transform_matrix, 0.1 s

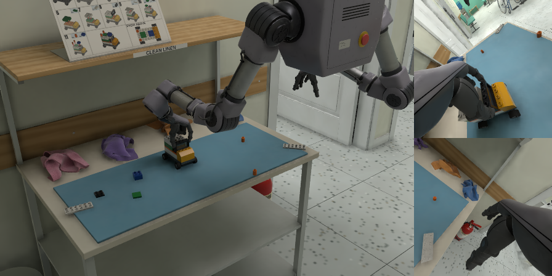R 330 -310 238, 0 0 -100, 100 0 0, 96, tips 15 -12 123, 26 105 124, 5 106 125, -16 106 122, -40 102 103. L 485 240 107, 0 0 -100, -12 99 0, 38, tips 15 -11 124, 24 -82 126, 5 -45 63, -12 -43 56, -28 -40 51. Base. Camera -889 1138 935, 72 -54 -44, -61 -80 -1
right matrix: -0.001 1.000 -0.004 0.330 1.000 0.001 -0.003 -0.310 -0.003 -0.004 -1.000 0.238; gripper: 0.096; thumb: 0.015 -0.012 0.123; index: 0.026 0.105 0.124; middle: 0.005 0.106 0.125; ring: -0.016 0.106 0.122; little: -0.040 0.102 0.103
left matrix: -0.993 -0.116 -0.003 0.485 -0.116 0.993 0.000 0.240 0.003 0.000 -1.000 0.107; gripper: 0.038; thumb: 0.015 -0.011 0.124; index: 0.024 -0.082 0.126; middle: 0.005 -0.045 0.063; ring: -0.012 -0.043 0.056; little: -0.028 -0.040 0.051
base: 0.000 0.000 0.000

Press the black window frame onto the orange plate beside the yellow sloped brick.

right matrix: -0.001 1.000 -0.004 0.330 1.000 0.001 -0.003 -0.310 -0.003 -0.004 -1.000 0.237
left matrix: -0.993 -0.115 -0.003 0.484 -0.115 0.993 0.000 0.240 0.003 0.000 -1.000 0.105; gripper: 0.023; thumb: 0.019 -0.044 0.117; index: 0.021 -0.051 0.119; little: -0.027 -0.040 0.051
